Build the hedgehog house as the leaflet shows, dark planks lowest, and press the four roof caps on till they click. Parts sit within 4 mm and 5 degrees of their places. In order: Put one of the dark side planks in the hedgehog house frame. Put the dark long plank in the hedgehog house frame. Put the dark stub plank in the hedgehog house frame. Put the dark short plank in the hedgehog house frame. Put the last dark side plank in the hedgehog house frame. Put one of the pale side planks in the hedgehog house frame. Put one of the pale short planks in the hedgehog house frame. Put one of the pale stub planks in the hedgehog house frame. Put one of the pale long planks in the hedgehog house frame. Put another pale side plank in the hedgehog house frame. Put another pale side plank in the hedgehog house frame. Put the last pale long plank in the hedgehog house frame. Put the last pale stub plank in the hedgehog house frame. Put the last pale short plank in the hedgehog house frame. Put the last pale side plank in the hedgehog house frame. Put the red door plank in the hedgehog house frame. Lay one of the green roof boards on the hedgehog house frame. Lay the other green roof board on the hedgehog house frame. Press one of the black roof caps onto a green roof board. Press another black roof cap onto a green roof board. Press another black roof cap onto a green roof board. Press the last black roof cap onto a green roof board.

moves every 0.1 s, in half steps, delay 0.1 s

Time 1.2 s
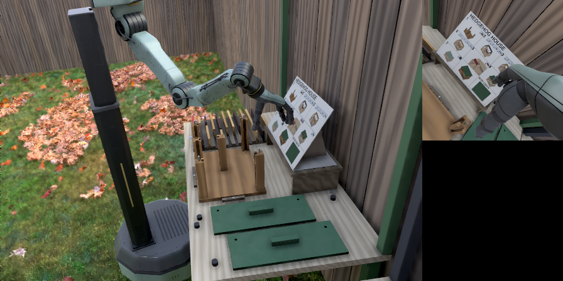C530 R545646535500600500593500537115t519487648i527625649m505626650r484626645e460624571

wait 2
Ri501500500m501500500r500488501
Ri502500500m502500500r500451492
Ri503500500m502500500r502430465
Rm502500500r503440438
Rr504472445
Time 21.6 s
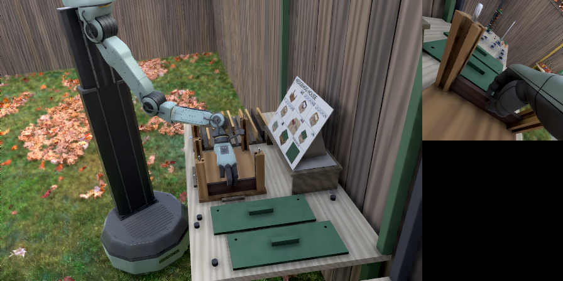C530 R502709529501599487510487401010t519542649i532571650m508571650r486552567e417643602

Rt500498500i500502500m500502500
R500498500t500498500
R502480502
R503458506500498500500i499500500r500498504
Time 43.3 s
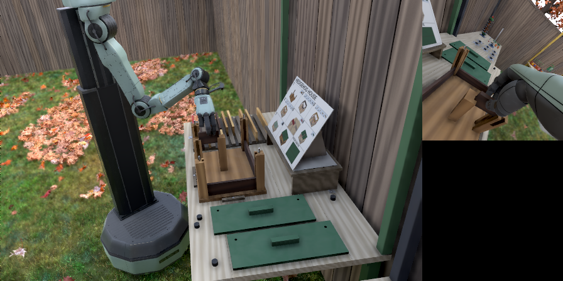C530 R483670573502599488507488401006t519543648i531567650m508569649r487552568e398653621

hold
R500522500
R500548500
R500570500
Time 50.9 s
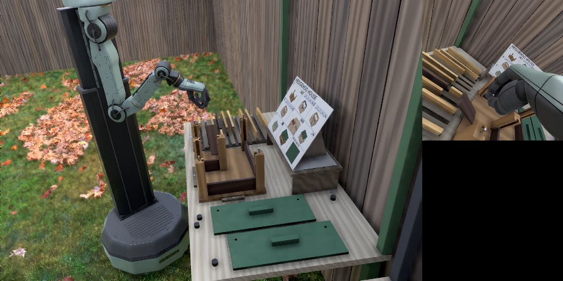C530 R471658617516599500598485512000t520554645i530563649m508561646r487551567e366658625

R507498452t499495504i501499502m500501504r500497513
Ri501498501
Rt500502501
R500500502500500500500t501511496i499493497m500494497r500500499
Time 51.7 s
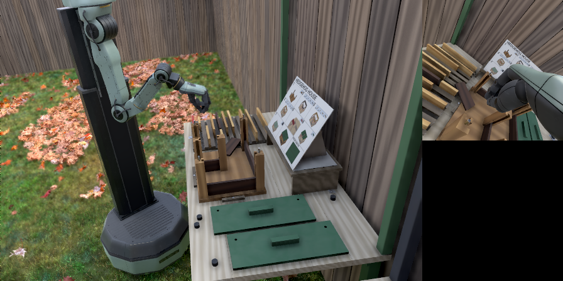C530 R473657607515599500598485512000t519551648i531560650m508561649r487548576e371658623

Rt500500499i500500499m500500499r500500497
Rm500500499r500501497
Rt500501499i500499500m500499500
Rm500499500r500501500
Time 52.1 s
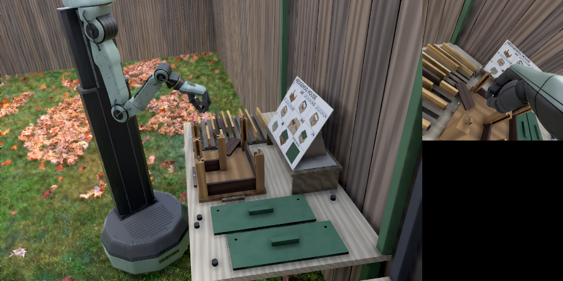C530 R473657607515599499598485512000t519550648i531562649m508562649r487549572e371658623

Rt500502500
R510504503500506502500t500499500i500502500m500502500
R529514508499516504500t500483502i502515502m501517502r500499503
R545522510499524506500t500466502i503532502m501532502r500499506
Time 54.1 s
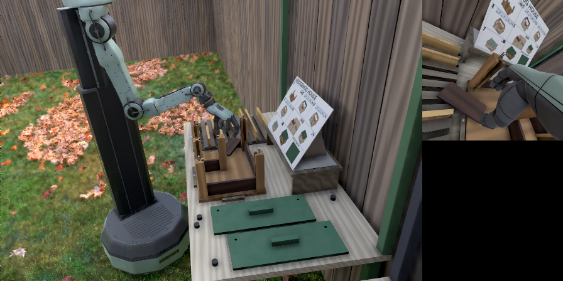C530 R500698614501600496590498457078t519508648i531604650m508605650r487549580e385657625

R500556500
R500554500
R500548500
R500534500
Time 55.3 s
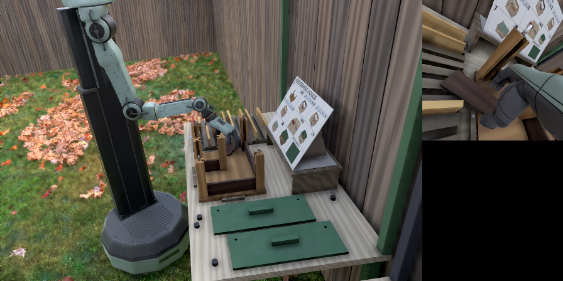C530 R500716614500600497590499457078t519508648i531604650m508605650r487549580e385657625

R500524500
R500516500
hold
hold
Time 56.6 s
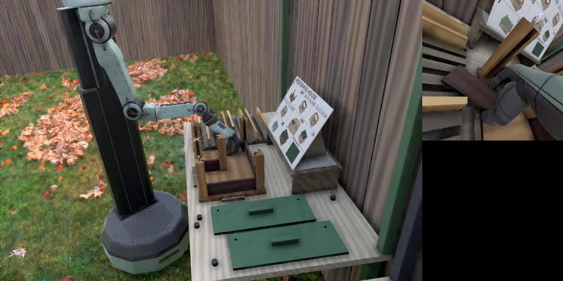C530 R500720614500600497590499457060t519516648i530596650m508595650r487549580e385657625

Rt500499500i500495500m500501500
Rt501505500i500498500m500498500
Rt501517498i500493499m500492498r500500497
R498500500t502529495i499488498m500486497r500500496
R500486500t503532494i499486498m500486496
R500468500t502532493i499484497m499484496r500500497
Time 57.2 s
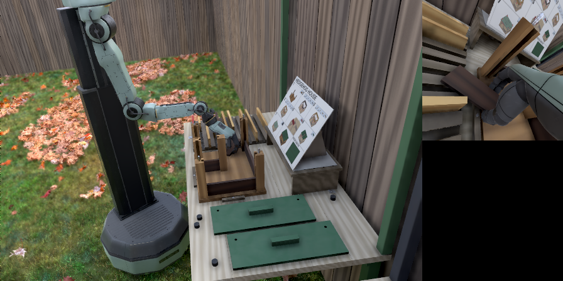C530 R500720614500600497590499457056t519518648i531593650m508593650r487549576e385657625

R500448500r500500497
R500432500r500500497
R502412500r500501497
R502398500r500501497
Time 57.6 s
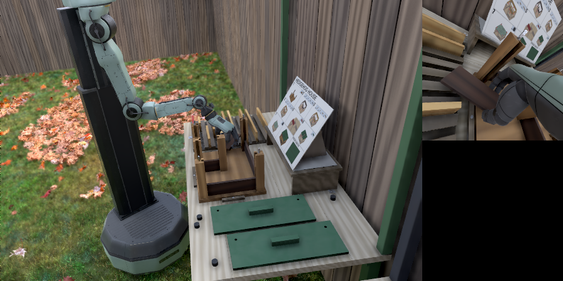C530 R500707614500600497590498457056t519518648i531593650m508593650r487549573e385657625

R500392500
R499392496500502500500t503532493r500501497
R492394487500510502500
R481402473500520502500
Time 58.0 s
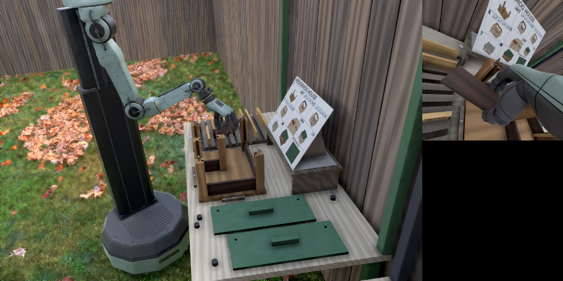C530 R500686614501600497590498456056t519518648i531593650m508593650r487550570e388656625

R471422460498528500500r500501498
R464448451498534502500
R461466448500538502500
R461478446500538502500
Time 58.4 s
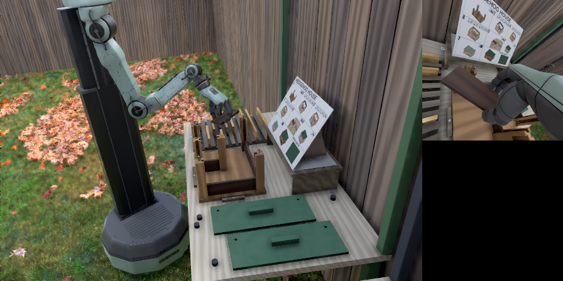C530 R493668604500600496577498437056t519518648i531593650m508593650r487551567e392655624

R461490446498538502500
R463498446498538502500
R463502446498538502500
R461504446498538502500
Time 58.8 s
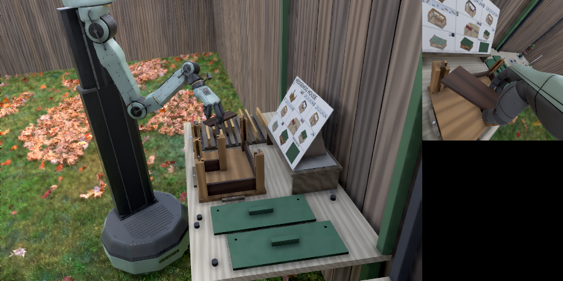C530 R484667592498600496556498417056t519518648i531593650m508593650r487551567e391655623

R461504446498538502500
R461504446498538502500
R463502448498536502500
R464502451500532502500
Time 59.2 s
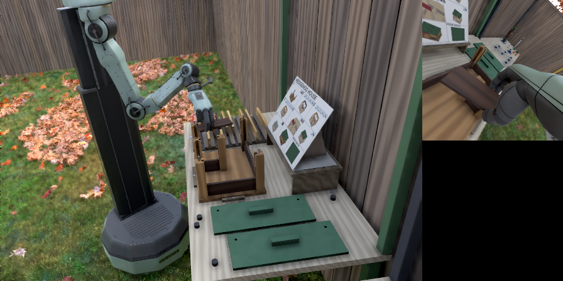C530 R476667582497600496533497406056t519518648i531593650m508593650r487551567e391655622

R471502462500526502500
R481502473498520502500
R492500487
R498500498
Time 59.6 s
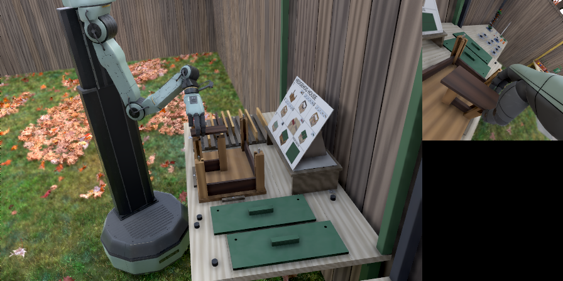C530 R469668573495600497512497401056t519518648i531593650m508593650r487551567e392655620

hold
hold
hold
R500504498500502500500
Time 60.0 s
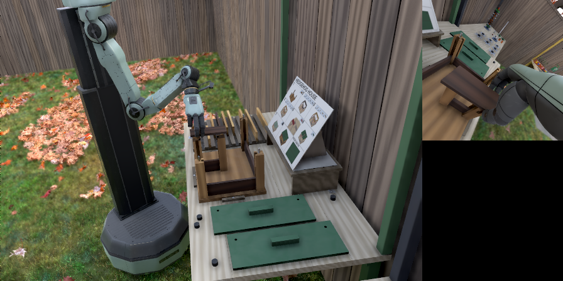C530 R469668573495600496512497401056t519518648i531593650m508593650r487551567e392655620

R500508498500502498500
R500510498
R498510500502500498500
R498510500
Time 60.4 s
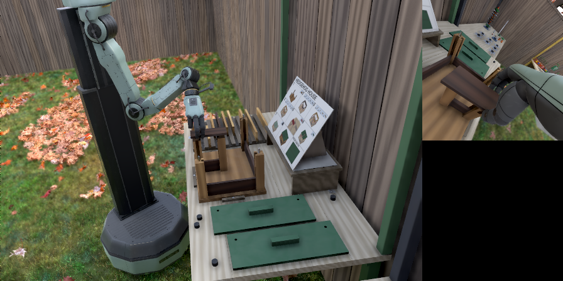C530 R469670573496600497511498401056t519518648i531593650m508593650r487551567e390655620

R498512500
R500512500
R500510500
R500508500
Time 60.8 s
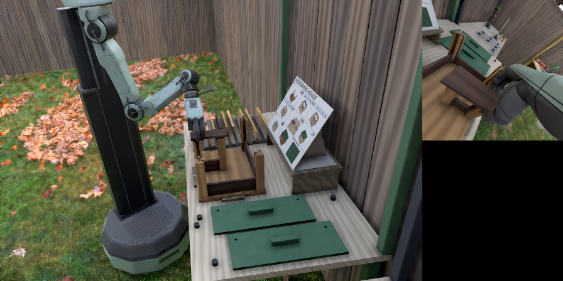C530 R469673573496600497511498401056t519518648i531593650m508593650r487551567e389656620

R500508500
R500506500
R500504500
hold
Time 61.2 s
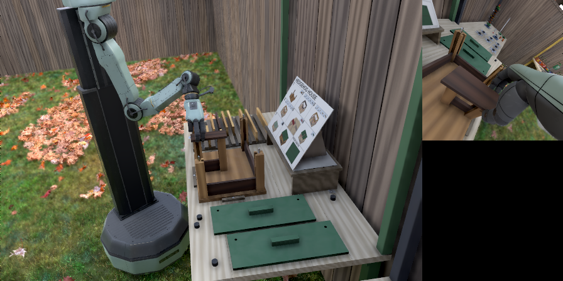C530 R469674573496600497511498401056t519518648i531593650m508593650r487551567e389656620

hold
Rt503526495i498487498m500487497
Rt501510499i499495499m500495499
R500498500t500499500i501500500m500501500
Ri501501500
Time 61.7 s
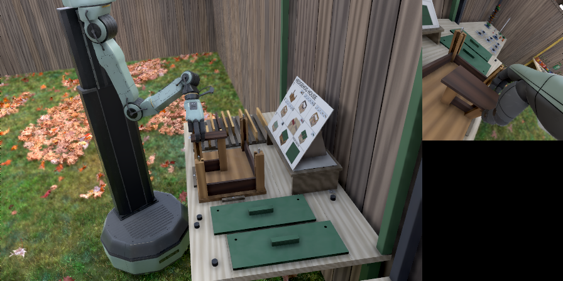C530 R469674573496600497511498401058t519517649i531594650m508594650r487551567e389656620

Rm500501500
Rt500501500i500501500m500501500
Rt500498500i500503500m500503500
Rt500494500i499507500m500507500r500499503
Rt500491500i499509500m500509500r500498506
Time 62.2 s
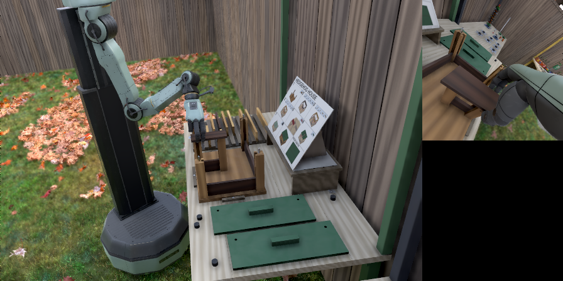C530 R469674573496600497511498401065t519514649i531598650m508598650r487551568e389656620

Rt500491500i500510500m500510500r500499506
Rt500494500r500499507
Ri500503500m500503500r500499506
R500490500r500499505e500490500
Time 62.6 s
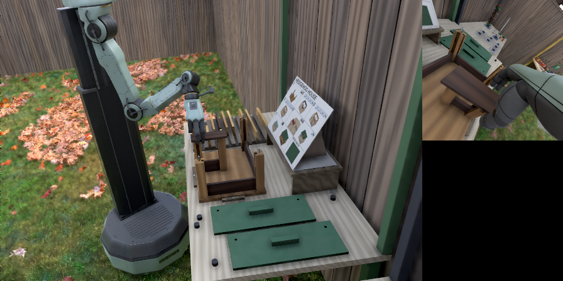C530 R469674573496600497511498401083t519505649i531608650m508608650r487549576e389656620

R500474500e500474500
R500464500r500500502e498464500
R498468500e498466500
R498482500e498480500
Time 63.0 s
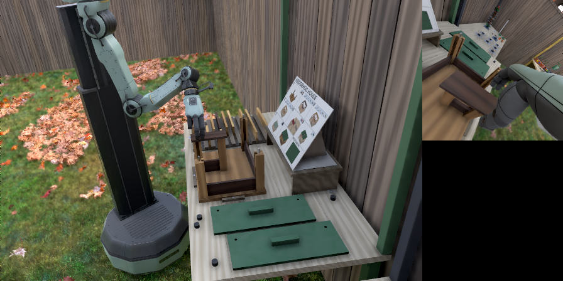C530 R469668573496600497511498401084t519504649i531608650m508608650r487549579e389651620

R500494500
hold
hold
hold
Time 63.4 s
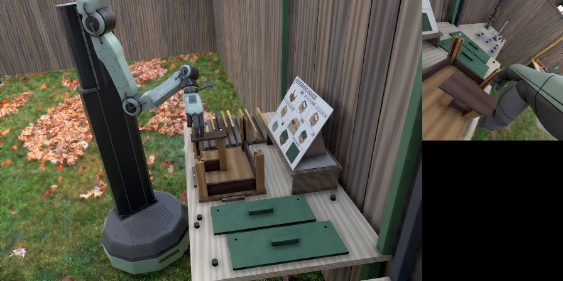C530 R469667573496600497511498401084t519504649i531608650m508608650r487549580e389648620

hold
R500494500500494500500
R502490500500488500500
R504492503500478500500
R503494505502470500500
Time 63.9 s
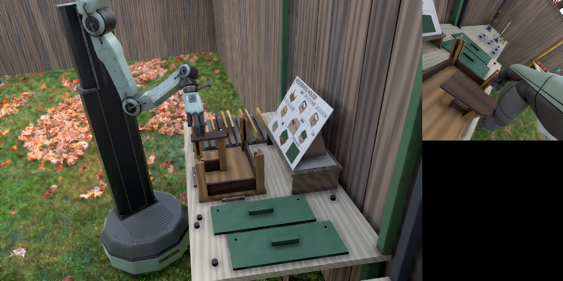C530 R470665573496600497518498402084t519504649i531608650m508608650r487549580e387649620

R503496505502466498500
R505496505502462498500
R505496505500462498500
R505496505500462500500
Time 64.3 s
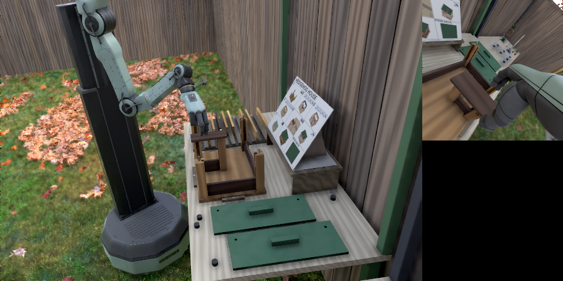C530 R471664574497600498541499409084t519504649i531608650m508608650r487549580e383649621

R505496505502462500500
R505496505502462498500t500502500i500498500m500498500
R505496505502464498500t500506500i500495500m500495500
R503496505502464498500t500509500i500492500m500492500
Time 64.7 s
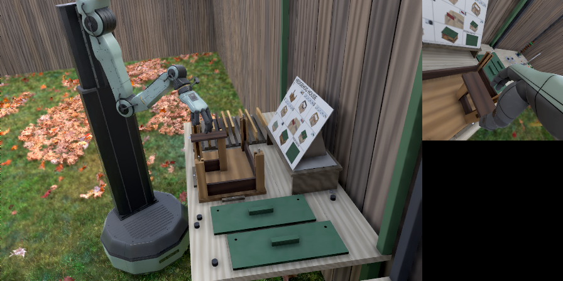C530 R472664575498600498569500427082t519505649i531607650m508607650r487549580e379650620

R505496505502462498500t500511500i500490500m500490500
R505496505500462500500t500511500i500489500m500489500
R505496505500464500500t500511500i500489500m500489500
R505496505502464498500t500509500i500489500m500489500
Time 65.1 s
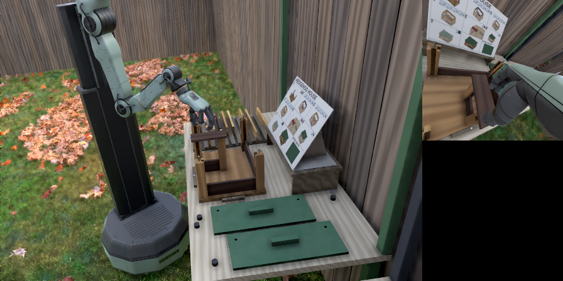C530 R473663576499600498587500451057t519518649i531594650m508594650r487549580e379650619

R505496505502462498500t500509500i500489500m500489500
R505496505502462500500t500509500i500495500m500495500
R505496505502464500500t500502500i500495500m500495500
R506496503502464500500t500503500
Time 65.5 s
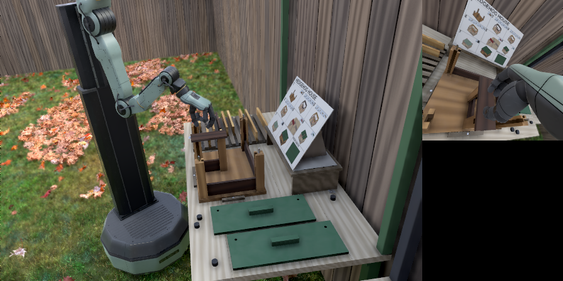C530 R474662577500600498597500474036t519528649i531583650m508583650r487549580e381650617

R506498503502462500500i500498500m500498500
R505496505502464500500t501512497i499494498m500495498r500500498
R505498507497468506500t500502500i500499500m500499500r500499500
R505500509488470511500t500505499i500497499m500497499r500500499
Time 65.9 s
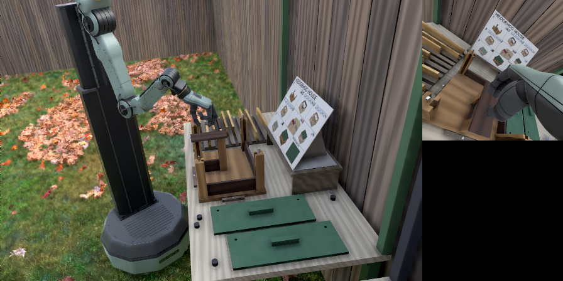C530 R476661578500600499600500503028t520532648i531580650m508580649r487549579e385649613

R506502513482474514500t500496501i501503501m500502501r500500501
R504504515479478517500
R504504513477480519500t500497501i500502501
R504504513475478521500
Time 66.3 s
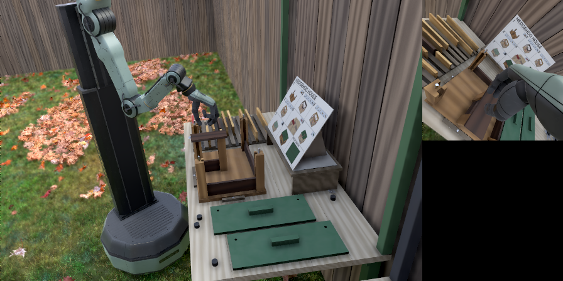C530 R476662580491599486597512523027t520533648i531580650m508579650r487548579e391647612

R502504512475478521500
R502504514477480519500
R502506514477478519500
R502506512475478519500
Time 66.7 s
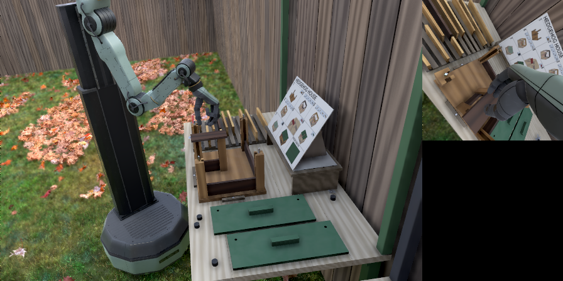C530 R477663582479590463587535535029t520532649i531580650m508580650r487548580e398646614

R502506512475478519500
R502506514477478519500
R502506514477478519500
R500506512475478519500
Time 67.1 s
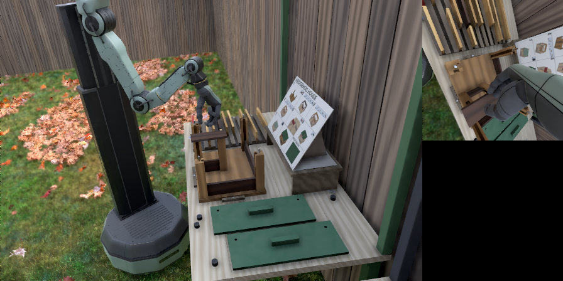C530 R477663584475580445575552540029t520532649i531580650m508580650r487548580e400645617

R500508512475478519500
R500508512477478519500
R500506512477480517500
R500508512477480519500
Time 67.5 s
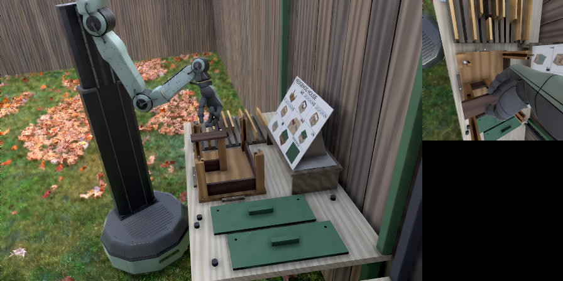C530 R477665586475561425557572540029t520532649i531580650m508580650r487548580e402645622

R498510512475478519500
R498508512475478519500
R498508512477478519500
R498508512477478519500
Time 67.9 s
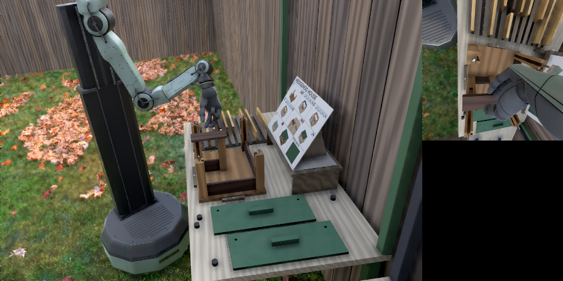C530 R477666588481542411539586533029t520532649i531580650m508580650r487548580e401645626

R499508510475478519500
R497508510475478519500
R497508510477478519500
R497508510477478519500
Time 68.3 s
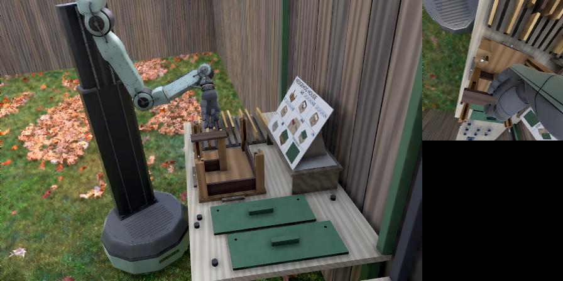C530 R477667590492523403521596521029t520532649i531580650m508580650r487548580e398646629

R497508510477478519500
R497512508477478517500
R497524508480482515500
R497536506484488512500
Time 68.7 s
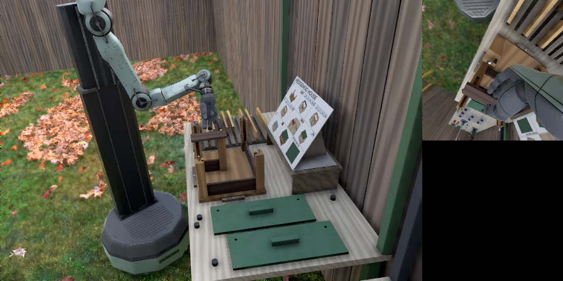C530 R477668592507505400504600505029t520532649i531580650m508580650r487548580e394647630

R500544502493494507500
R500544500
R500526500
R498508500
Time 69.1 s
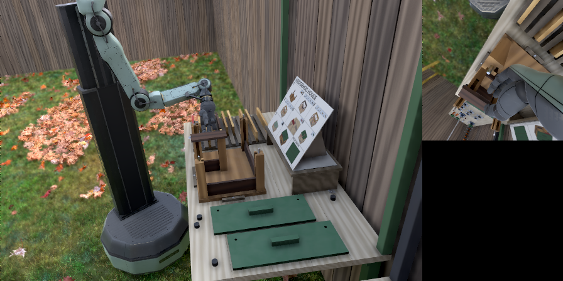C530 R477677593511500401500600500029t520532649i531580650m508580650r487548580e393647631

hold
hold
R506500475
R509498451
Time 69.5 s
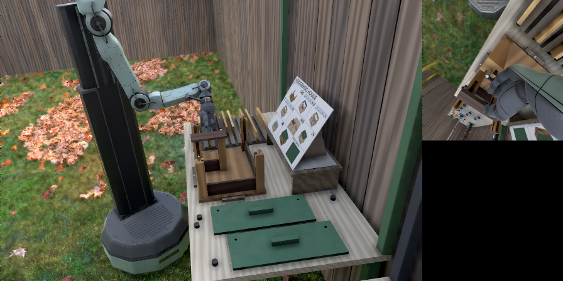C530 R477677592511500401500600500029t520532649i531580650m508580650r487548580e393647630

R507498447
R504500456
R501500476
hold
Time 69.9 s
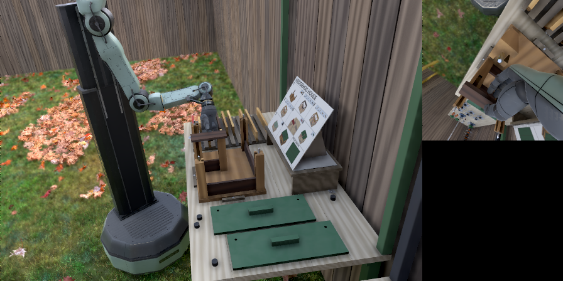C530 R479677582510501401500600501029t520532649i531580650m508580650r487548580e393648628

hold
hold
hold
R500498498t500504500i500496500m500497500
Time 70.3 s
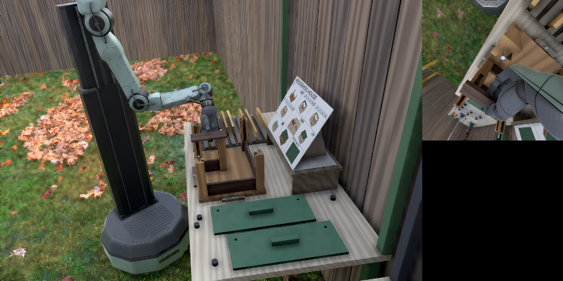C530 R479677581511501401500600501029t520532649i531580650m508580650r487548580e393648628

Rt500506500i500494500m500495500
R500498500i500494500m500495500
Rt500505500i500494500m500495500
Rt500504500i500494500m500495500
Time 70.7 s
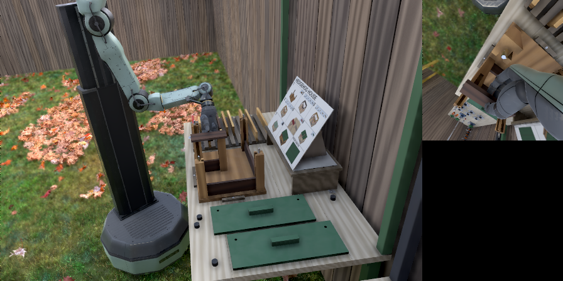C530 R479677581511501401500600501019t520537649i531575650m508576650r487548580e393648628

Rt500504500i500494500m500495500
Rt500505500i500493500m500495500
Rt500502500i500498499m500495500
Rt500500499m500495500
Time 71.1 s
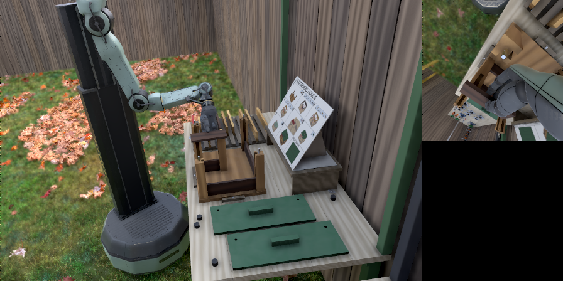C530 R479677581511501401500600501009t520541649i531569651m508570650r487548580e393648628

Rt501512496i498492497m499496497r500500499
Rt502524492i497487496m499492495r500500496
R500498500t503533487i497483494m499488493
R500488500r500500496
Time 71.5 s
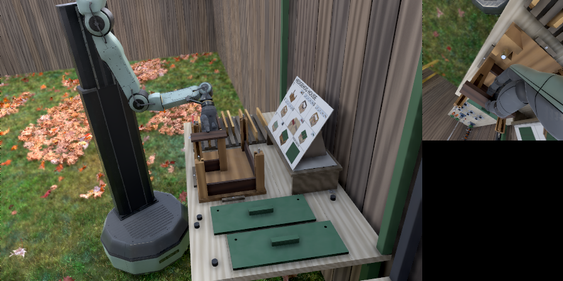C530 R479677581511501401500600501006t519542649i530568650m508568649r487548577e393648628

R500474500m499487493r500500497
R500458500t504530488r500500497
R500448500500502498500r500500497
R500460500509510491500m499486493r500501497
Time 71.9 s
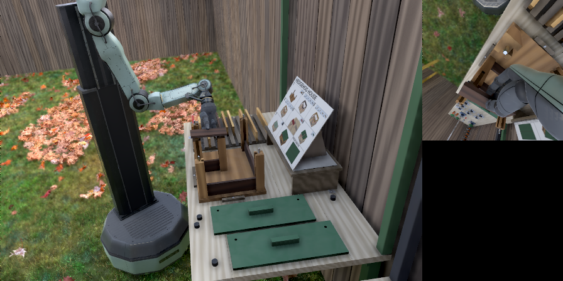C530 R479670581511501401500600501006t519543648i532567650m508569649r487548573e393647628

R502480498518518484500
R504488499523522481500r500501497
R502486498523522481500
R500486498523522481500
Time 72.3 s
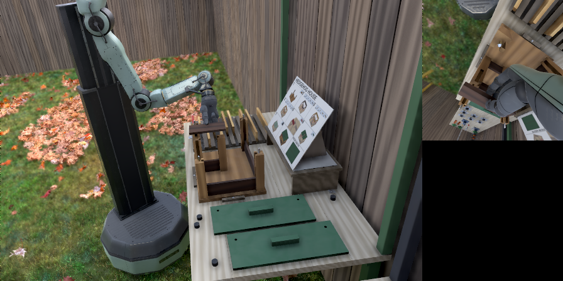C530 R479666581500512401511599512006t519543649i532567650m509569650r487550570e397646627

R500486498523522481500r500501498
R503486496523522481500
R503486496523522481500
R501486496525522481500
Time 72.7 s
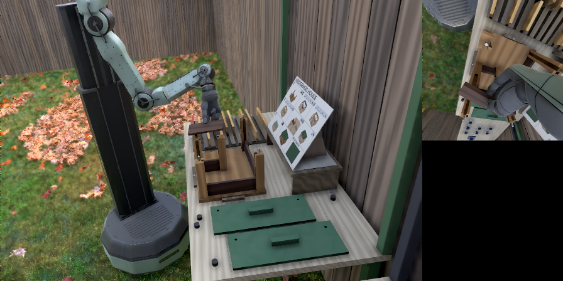C530 R478664581487531406529592526006t519543649i532567650m509569650r487551568e401645625

R501486496525522481500
R499486496523522481500
R499486494523520481500
R501486494523520481500
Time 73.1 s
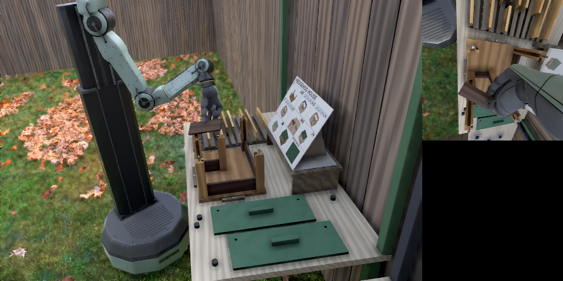C530 R478661581478550417547581536006t519543649i532567650m509569650r487551567e404644622

R501488494523522481500
R499488494523522483500t505530488r500501500
R497488494523522483500
R497488495523522481500
